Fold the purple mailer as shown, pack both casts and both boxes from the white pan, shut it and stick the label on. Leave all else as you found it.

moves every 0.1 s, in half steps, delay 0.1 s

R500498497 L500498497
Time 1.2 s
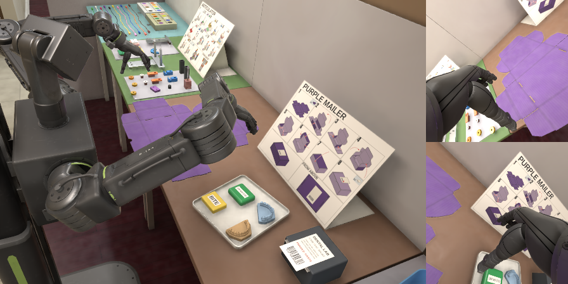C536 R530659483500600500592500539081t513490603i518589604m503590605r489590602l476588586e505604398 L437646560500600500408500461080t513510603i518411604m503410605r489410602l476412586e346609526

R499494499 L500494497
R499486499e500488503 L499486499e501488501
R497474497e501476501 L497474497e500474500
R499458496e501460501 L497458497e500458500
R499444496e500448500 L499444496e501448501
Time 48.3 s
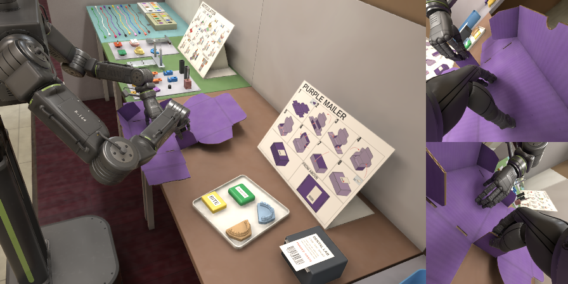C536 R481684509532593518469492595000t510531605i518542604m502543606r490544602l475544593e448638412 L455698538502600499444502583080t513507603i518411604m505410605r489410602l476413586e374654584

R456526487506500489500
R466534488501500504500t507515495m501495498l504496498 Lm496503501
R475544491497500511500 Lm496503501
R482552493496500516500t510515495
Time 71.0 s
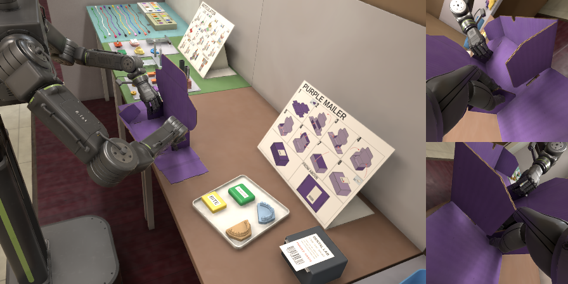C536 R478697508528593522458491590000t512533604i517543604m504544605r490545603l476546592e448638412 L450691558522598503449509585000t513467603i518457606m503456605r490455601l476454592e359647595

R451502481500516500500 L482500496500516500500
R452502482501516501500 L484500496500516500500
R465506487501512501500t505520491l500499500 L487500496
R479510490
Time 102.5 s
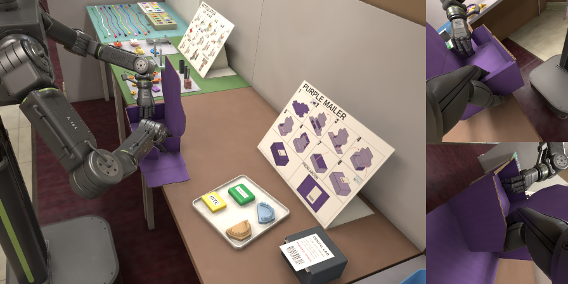C536 R469696504536592518471493595000t512533604i517543604m507543605r490542602l476541592e441641406 L440696555480598498464494593022t512470605i518435606m504434606r489438602l476437592e373639599

Rt503530484i499480488m497497499r500497498 L501494499t500533499i500484500m500485500r500480500l501483498
Rt501514494i500490495m500498499r500498499l500499500 L500466497496496490500m500491499
Rt500499500i500499500m502499499r501500500l501500500 L500426494495494474500l501495498
Rt500499500i500501500m503501499r500501500l500501500 L501390496496494470500l500497499
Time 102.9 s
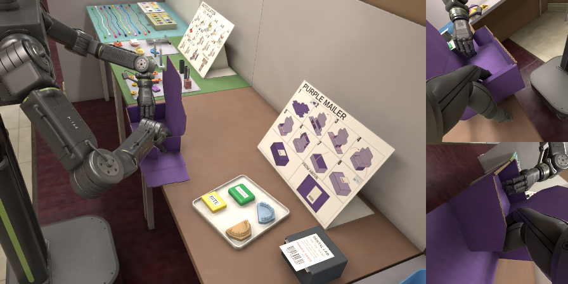C536 R469696504536592517471493596000t513532604i518544605m505543606r489542602l476542592e441640406 L441692554483598496462497592069t512501605i518420606m504420605r489419603l477421590e372638601

Rt500499500i500501500r500502500l500502500 L507370496
R493482499499502507500t500499500i500502500m501502500r500503500l499504500 L520392478500492486500
R490462496498506516500t500497500i500504500m501505500r500506500l500506500 L536430451504486487500
R486442494498508524500t500490500i500512500m500509500r500511500l500514500 L547478428506482486500
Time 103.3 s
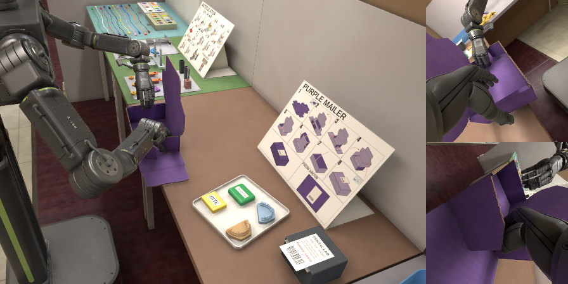C536 R468694504533593517472493596004t513530604i518546605m507546605r490545602l476545592e442640405 L444675552494600496458501591070t512502604i518419606m504419605r489419602l477418589e371634604

R483432491500510528500t500486500i500517501m499516501r500514500l501519500 L552516419506482486500
R485430487504506533500t500483500i500519500m499515500r500516500l500518500 L548546426
R489432483508502537500t500482500i500520500m499518500r500517500l499519500 L542572437
R495438474514500540500m499511500l500514499 L530588456
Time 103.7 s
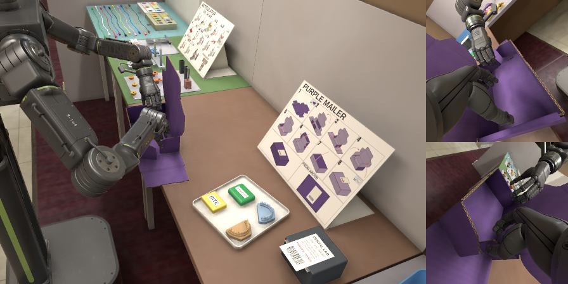C536 R466684502519597517478488597039t513513604i518566605m506563605r490563603l476567593e444635403 L452680540500600498451501587070t512502604i518419606m504419605r489419602l477418589e377639598

R498444466516498543500i500508500m499511500r500512500l501509499 L517598475
R498456441522500540500m498506500l502503499 L506588489
R498470409528502534500 L499570496
R494492385534506529500t500499500m498501500 L496552499
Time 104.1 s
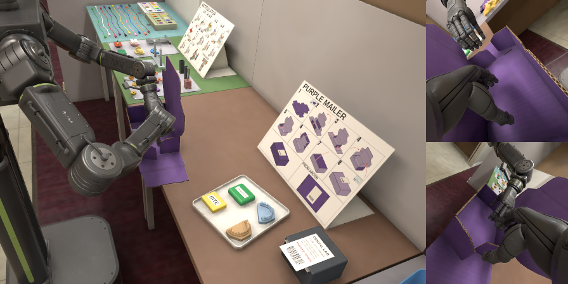C536 R465677495498596527481473595056t513505604i518574605m504574605r489574603l477576591e442629395 L454693537500600498451502587070t512502604i518419606m504419605r489419602l477418589e379644592

R492510371535508524500 L496540499501498499500
R489526366537510523500 L497528500
R487538367535510522500
R488534397530510516500 L497512503
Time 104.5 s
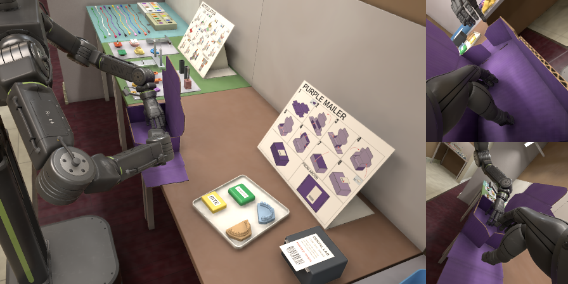C536 R463679475487588545490454588057t513504604i518574605m503574605r489575603l477576591e431623383 L454698537501600499450502587071t512503604i518419606m504420605r489419602l477418589e378646591

R494524436
Lm499499501
Lt501498501
hold
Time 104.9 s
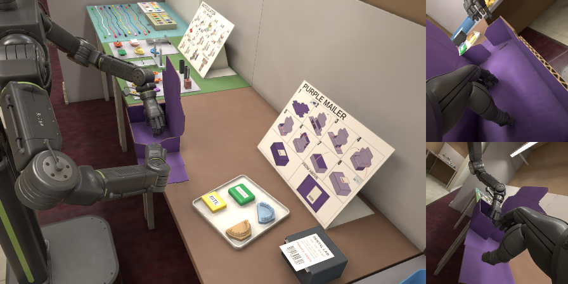C536 R462681468485584552495446584057t513504604i518574605m503574605r489575603l477576591e427623381 L454698537501600499450501587071t512503604i518419606m504420605r489419602l477418589e378646591

Lm499498501
Lt501498500
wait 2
R497500503 Lm498498501
hold
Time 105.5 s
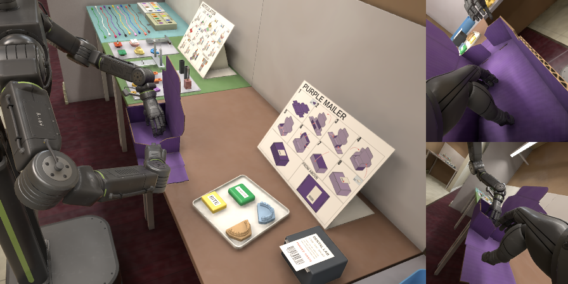C536 R462682468485584552495447584057t513504604i518574605m503574605r489575603l477576591e427623381 L454698537501600499451502587071t512503604i518419606m504420605r489419602l477418589e378646591

Lt501497501
Lm498498502
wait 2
Lm498497501
R498500513e506502503 Lt502497500
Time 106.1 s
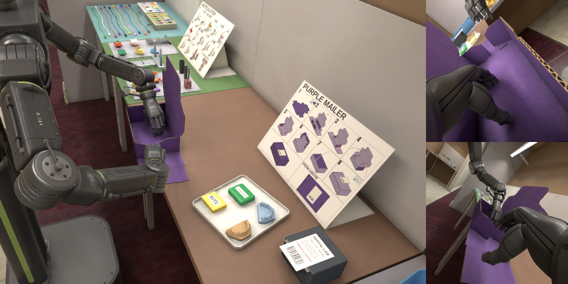C536 R462682468485584552495447584057t513504604i518574605m503574605r489575603l477576591e426623381 L454697537501600498451502587070t512503605i518419606m504420606r489419602l477418589e378646591

R494502542506500497500e507520513
R489502575513502493500
R488502599518502490500
R485502610520504489500
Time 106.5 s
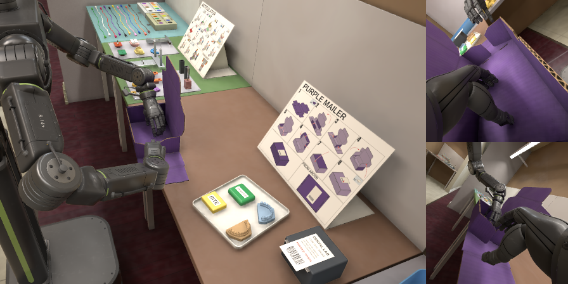C536 R461682476487582556494443582057t513504604i518574605m503574605r489575603l477576591e427628384 L454697537501600498451502587070t512503604i518419606m503419606r489419602l477418589e378646591

R485502613520504489500
R486502614518502490500
R492500609513492493500e523560567
R493500602509484497500e539546571
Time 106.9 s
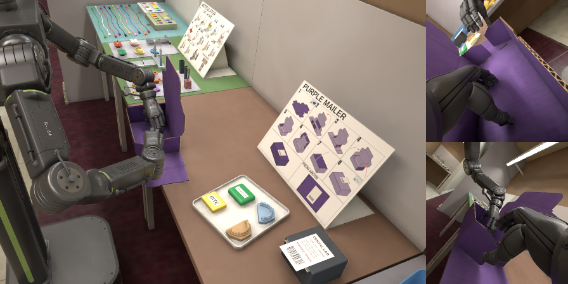C536 R459683494491576564491435576057t513504604i518574605m503574605r489575603l477576591e428639392 L454697537501600498451502587070t512502604i518419606m503419605r489419602l477418589e378646591

R489498589504478499500 Lm498497500
R479500579501478499500 Lt503497501
R465498567500480500500 L499512501
R461498555500484500500
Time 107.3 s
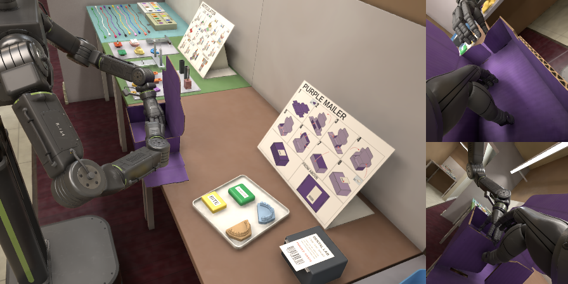C536 R456683507485575564482434573057t513504604i518574605m503574605r489575603l477576591e434644402 L454697537501600499451502587071t513503604i518419606m503418605r489419602l477418589e378646591

R468498536 Lt502496501
R487500513500494500500 Lm499499501
R516500476
R536500442499504499500t500501500 Lm499500501
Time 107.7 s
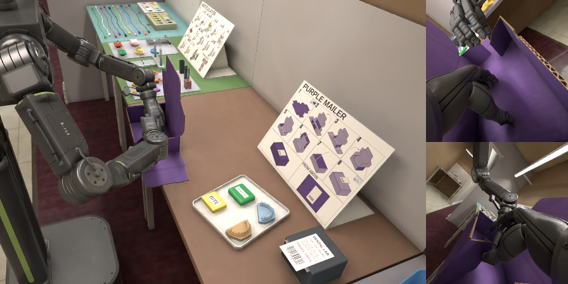C536 R453682510482575563479434572058t513504604i518574605m503574605r489575603l477576591e435645405 L454697537501600499451501587071t513502605i518419606m503418605r489419602l477418589e378646591

R536500411497518500500e475466437
R527500404496530499500e463456422
R512500427 Lt501496501m500501501
hold
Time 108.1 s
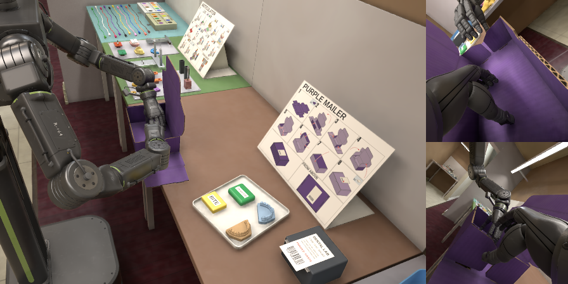C536 R458682497489576564487435575057t513504604i518574605m503574605r489575603l477576591e430640395 L454697537501600499451502587071t513502605i518419606m503418605r489419602l477418589e378646591

Lt501497501i500499500
Lt500493501i500502500m501502500
R500500500500502500500 Lt500486501i500506501m500504500
Lt500478500i500511501m500506500
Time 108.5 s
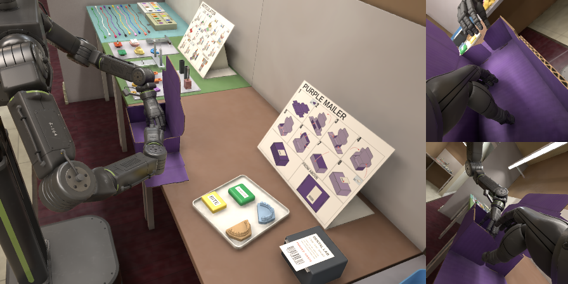C536 R459683495490577564489436576057t513504604i518574605m503574605r489575603l477576591e429639393 L454697537501600499450501587070t513502605i518421606m503418605r489419602l477418589e378646591

Lt500476500i500510501m500507501
Lt501478500
R499500487 Lt501489500i500503500m500501500
R496504448501506501500 Lt500496500i500499500m500499500
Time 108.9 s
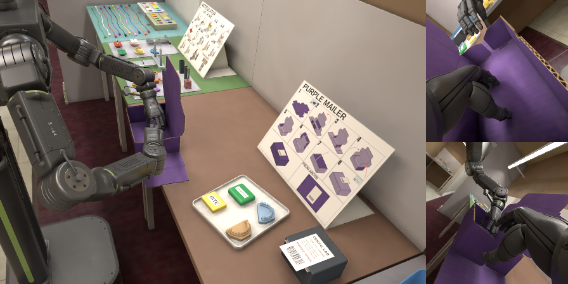C536 R459682495491577564489436576057t513504604i518574605m503574605r489575603l477576591e429639393 L454697537500600500450501587054t512493606i518427607m503424606r489419602l477418589e379646591

R493508404503510500500e444474446 Lt500501500i500496500m500498500
R492512371504514501500e417474435 Lt500503500i500495499m500497500
R489512357506514500500e400480441 Lt500505500
R490516353506516500500e392490455 Lt500505500i500495499
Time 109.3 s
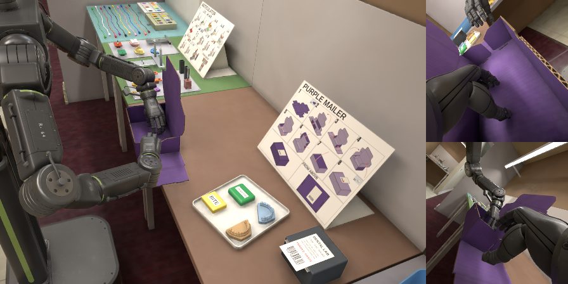C536 R458684478495575566494434575057t513504604i518574605m503574605r489575603l477576591e419635384 L454697537500600500450501587059t512494605i518423606m503422605r489419602l477418589e379646591

R495528360504516499500e390510476 Lt500505500m500498500
R506560386503516500500e414538506 Li500498500
R518582424503516500500e450556532 Lt500505500
R529576475
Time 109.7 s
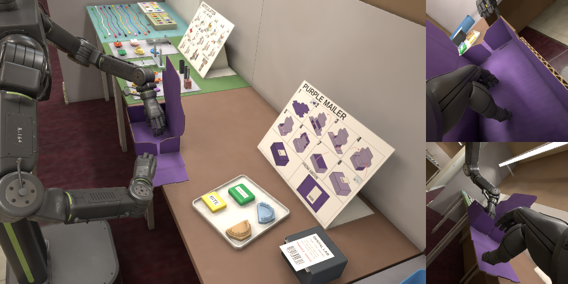C536 R458691459500573568500432573057t513505604i518574605m503574605r489575603l477576591e405639383 L454697537500600500450500587062t512495605i518421606m503421605r489419602l477418589e379646591

R534552520 Lt501506499
R528526551
R518496561496500501500
R508452551489498500500 Li500499500
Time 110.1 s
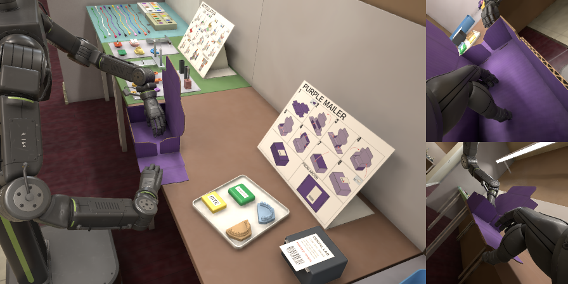C536 R463697464502573568502432573057t513505604i518574605m503574605r489575603l477576591e407646389 L454697537500600500450500587062t512495605i518420606m503420605r489419602l477418589e379646591

R501414541483494500500
R494392537479492498500e542420445
R488388545477490500500e556410448
R481394561477490500500e567412463
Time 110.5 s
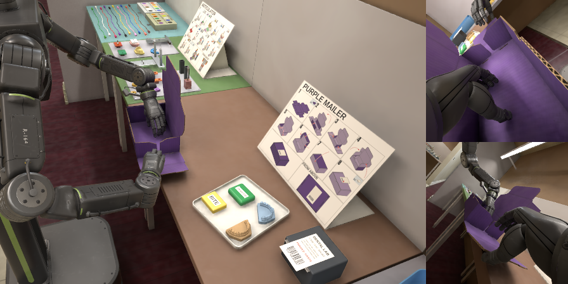C536 R463683470500580560499440580058t513504604i518574605m503574605r489575603l477576591e413636383 L454697537500600500450501587063t512496605i518419606m503420605r489419602l477418589e379646591

R477404573477490500500
R472416583477490500500
R469428592477490500500
R466440597476490498500
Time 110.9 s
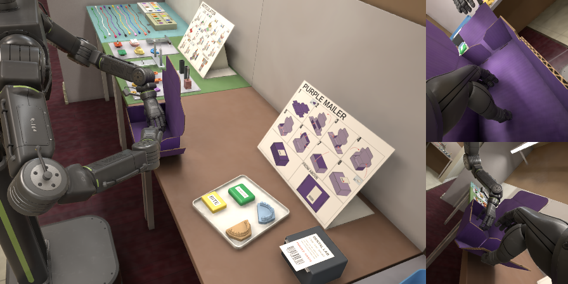C536 R459670481497587550494450587058t512503604i518574605m503574605r489575603l477576591e425625381 L454697537500600500450501587063t512496605i518419606m503420605r489419602l477418589e379646591

R463454603476492498500t500502501
R461468608477492497500t500503501
R465480601480492497500
R475488575486496497500
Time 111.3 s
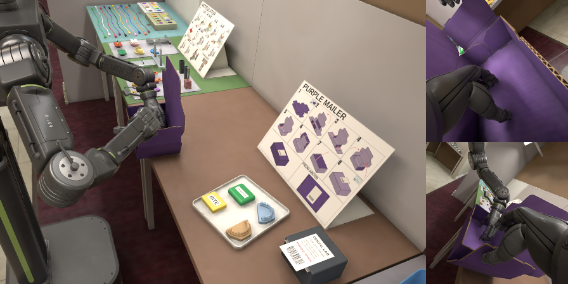C536 R454665496495592538489462592058t512504605i518574605m503574605r489575603l477576591e435629390 L454697537500600500450501587063t512496605i518419606m503420605r489419602l477418589e379646591

R488496531489498497500t501503500
R502504473485496493500
R512510427480494491500t500498500i500496501m500496500r500497500l500496500
R524510398480494491500t500504500i500496500m500498500r500493500l500494500
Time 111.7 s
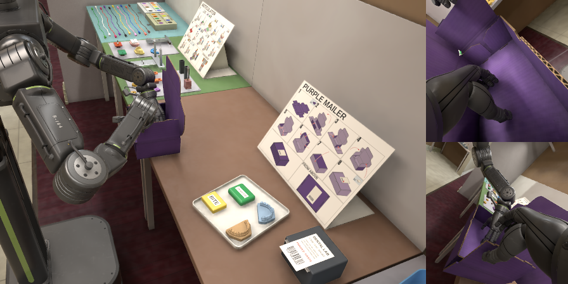C536 R453665496497595531486469594056t512505605i518573605m503573605r490574603l477575592e437629391 L454697537500600500450501587063t512496605i518419606m503420605r489419602l477418589e379646591

R531506389484496496500t501518499i499489500m500495499
R538504387487496498500t502534494i499483498m500493499
R541500387490498501500t503536490i499482497m500491498
R542500389490498501500t500490500i500506500m500501500r500502500l500502500
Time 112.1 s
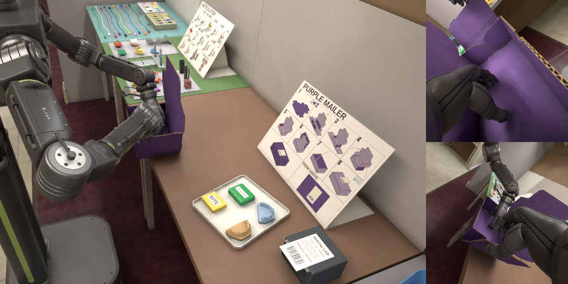C536 R458666478498597523483477596017t514532601i517557604m503566604r490568603l477570591e434615381 L454697537500600500450501587063t512496605i518419606m503420605r489419602l477418589e379646591

R542500389490498501500i501513501m500504501
R542500389490498501500t498473505
R539498400490498501500
R528498431
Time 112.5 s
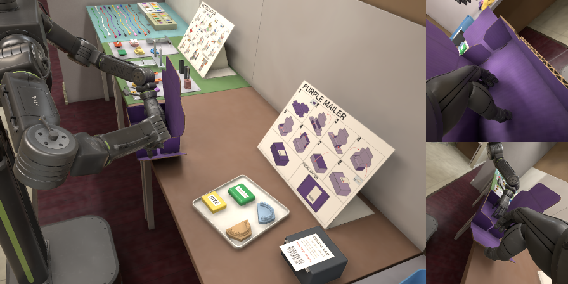C536 R465666461497598519483481597047t513510605i518569605m503570605r489570603l477572591e431601377 L454697537500600500450501587063t512496605i518419606m503420605r489419602l477418589e379646591

R515498463t500499500
hold
R500498497
hold
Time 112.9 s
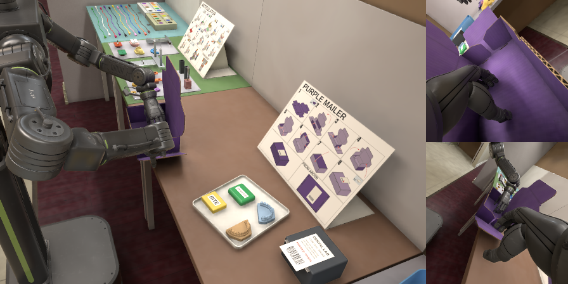C536 R467666456497598517482483597048t512509605i518570605m503570605r489570603l477572591e430598376 L454697537500600500450501587063t512496605i518419606m503420605r489419602l477418589e379646591

R499498501500500500500
hold
hold
hold
R506532494504500501500
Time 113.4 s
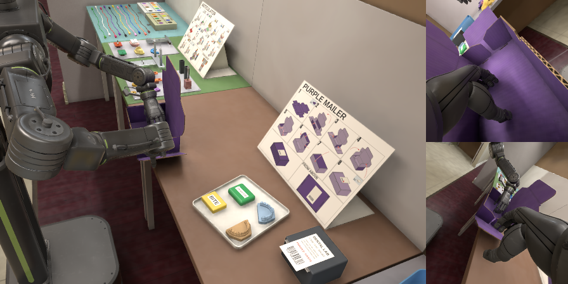C536 R467666456497598517482483597048t512509605i518570605m503570605r489570603l477572591e430598376 L454697537500600500450501587063t512496605i518419606m503420605r489419602l477418589e379646591

R514566489510500502500
R517594495514500503500
R513602507517500503500
R501590538517500503500
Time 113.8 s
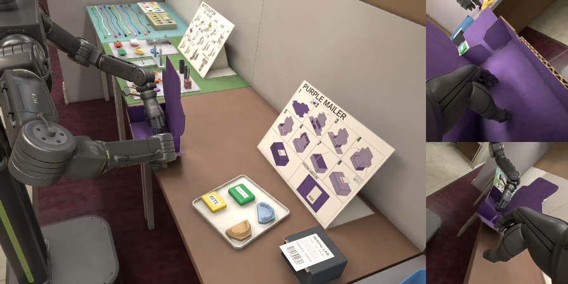C536 R469675455496597522483477596048t512509605i518570605m503570605r489570603l477572591e430608378 L454697537500600500450501587063t512496605i518419606m503420605r489419602l477418589e379646591

R489566566516498502500
R484520580510496502500
R484476580506492500500
R482448579506494500500e520512517
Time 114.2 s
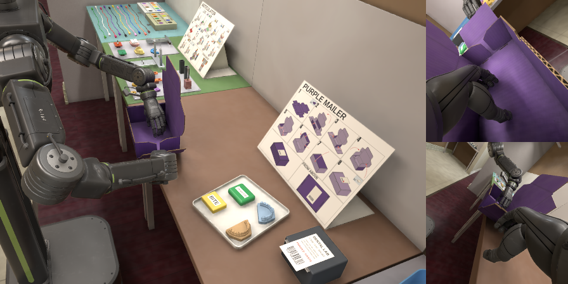C536 R468684464494595530482469593048t512509605i518570605m503570605r489570603l477572591e431620382 L454697537500600500450501587063t512496605i518419606m503420605r489419602l477418589e379646591

R479440576510496502500e518504513
R474446579518498504500
R472452583524498505500
R472456589528496506500m500501500
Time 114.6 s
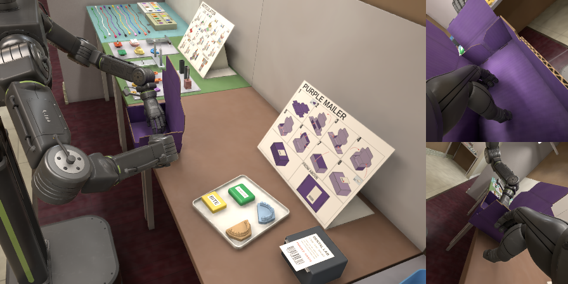C536 R465676475492593535480464591048t512509605i518570605m503569605r489570603l477572591e433622384 L454697537500600500450501587063t512496605i518419606m503420605r489419602l477418589e379646591

R475456592528494506500
R476470587525494506500
R476488579521496504500
R477510570
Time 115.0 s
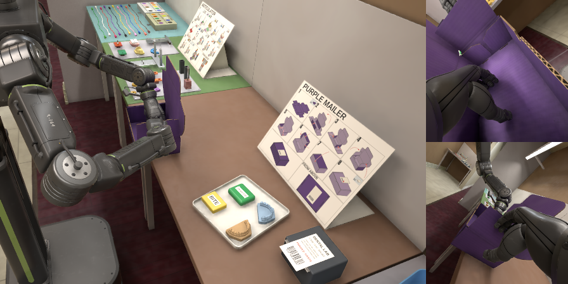C536 R461670489488587548479451584048t512509605i518570605m503569605r489570603l477572591e435630390 L454697537500600500450501587063t512496605i518419606m503420605r489419602l477418589e379646591

R479526562
R482538551
R485546539
R488552528496500499500e503524525
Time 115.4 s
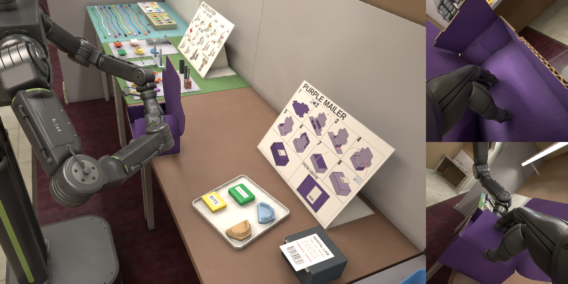C536 R458674498487585552479447582048t512509605i518569605m503570605r489570603l477572591e435637396 L454697537501600500450501587063t512496605i518419606m503420605r489419602l477418589e379646591

R493552518492500497500
R494550511484500496500m500499500
R496544507479500496500m500497500
R499540504472500494500
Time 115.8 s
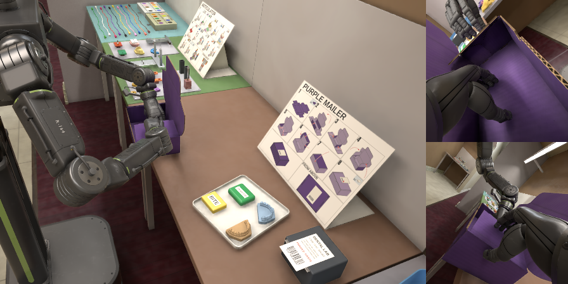C536 R457681501488587548478451584050t512509605i518570605m503573605r489570603l477572591e436639399 L454697537500600500450501587063t512496605i518419606m503420605r489419602l477418589e379646591

R500536503466500491500m501496500
R499534501459500490500m501496500
R499532499455500488500m501496500
R501530493451500487500
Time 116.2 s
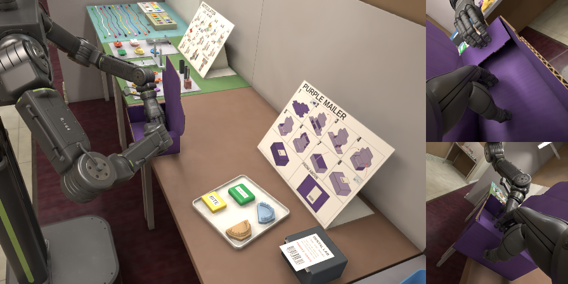C536 R457687501491594532476467591049t512509605i518570605m504571605r489570603l477572591e441637401 L454697537500600500450501587063t512496605i518419606m503420605r489419602l477418589e379646591

R506526489451500487500
R506518489463500488500i499499501
hold
hold
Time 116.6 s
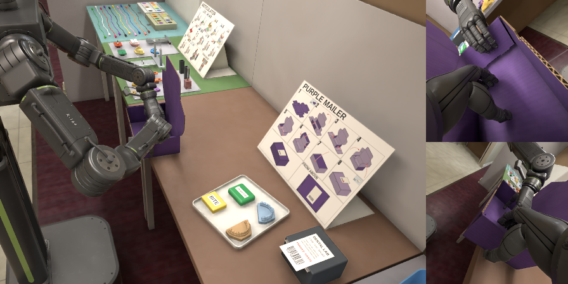C536 R458691498498600509475490596048t512509605i518570605m504570605r490570603l477572591e445636404 L454697537500600500450501587063t512496605i518419606m503420605r489419602l477418589e379646591

Rm499498500
Ri501500499
hold
Rt500503500i501502499r500497500l500496500
R501502501499500501500t500505500m500499500r500495500l500494500
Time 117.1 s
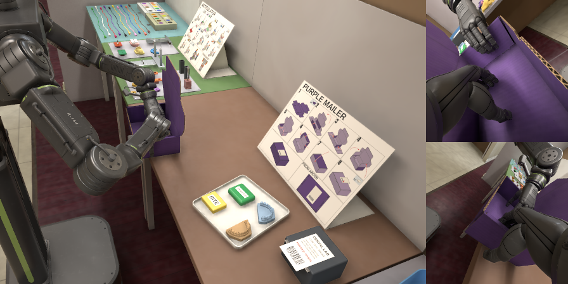C536 R458692498499600507475493596048t512509605i518570605m503570605r490570603l477571591e445636404 L454697537500600500450501587063t512496605i518419606m503420605r489419602l477418589e379646591

R501502501496500501500i500502500
R503502500494498503500t500504500m500499500r500500499l500494500
R503502500493498501500t500504500m500499500l500494500
R503502500494496503500t500504500m500499500r500501500l500494500
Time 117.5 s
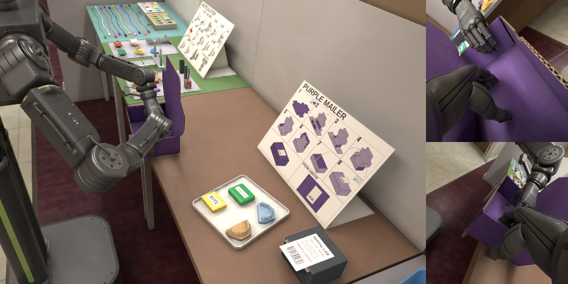C536 R459692498498600505474495596044t513514605i518572605m503570605r490569602l477564591e445636405 L454697537500600500450501587063t512495605i518419606m503420605r489419602l477418589e379646591

R501502499493496501500t500504500m500499500l499500500
R501502499t500504500m499500500
R501502499494498503500t500504500m499500500
R501502499496498501500t500504500m500499500
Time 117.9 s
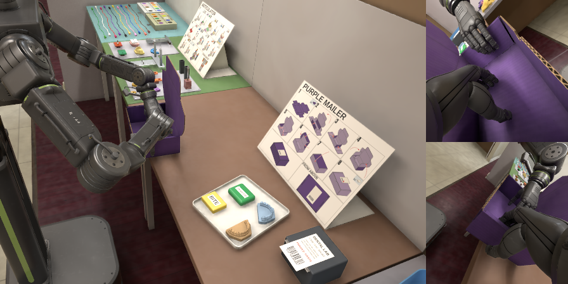C536 R459692498497600502472497596040t513519605i518572605m503570605r490570602l477565591e446636406 L454697537500600500450501587063t512495605i518419606m503420605r489419602l477418589e379646591

Rt500504500m500499500
hold
Rt500503500
Rt500503500
Rt500503500
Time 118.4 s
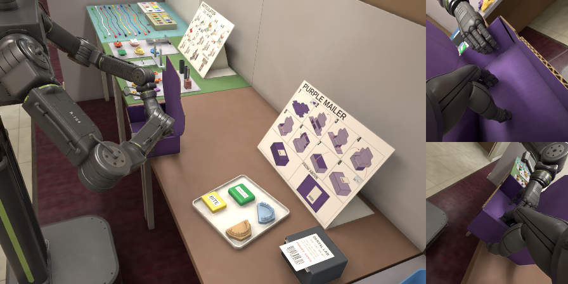C536 R459692497496600501471498596035t513524605i518572605m503570605r490570602l477565591e447635407 L454697537500600500450501587063t512495605i518419606m503420605r489419602l477418589e379646591

Rt500503500
hold
Rt500503500
Rt500503500
hold
Rt499503500
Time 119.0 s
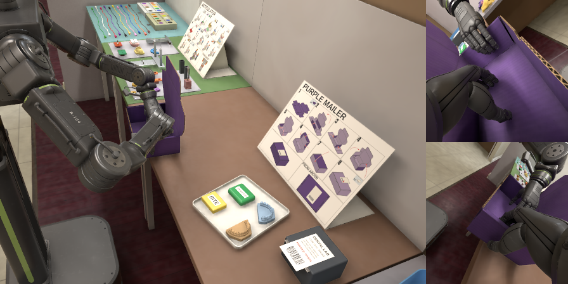C536 R459692497496600501471498596030t513528605i518572605m503570605r490570602l477565591e447635407 L454697537500600500450501587063t512495605i518419606m503420605r489419602l477418589e379646591

R500502500t499503500
Rt500503500
R500502497t500503500
R501502496t500504500
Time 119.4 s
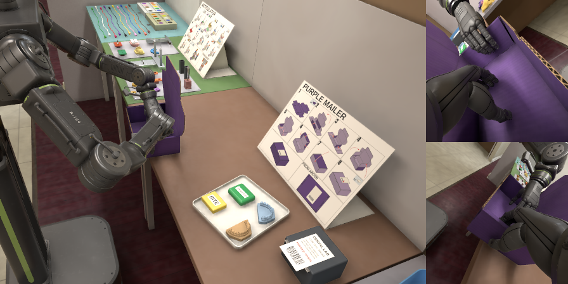C536 R459692497496600501471498596027t513532605i518572605m503570605r490570602l477565591e447635407 L454697537500600500450501587063t512495605i518419606m503420605r489419602l477418589e379646591

R501502496
R501502496t500504500
Rt501506497i500495500m500498499l500501500
R501502496t502519490i499487499m500493499r500497499
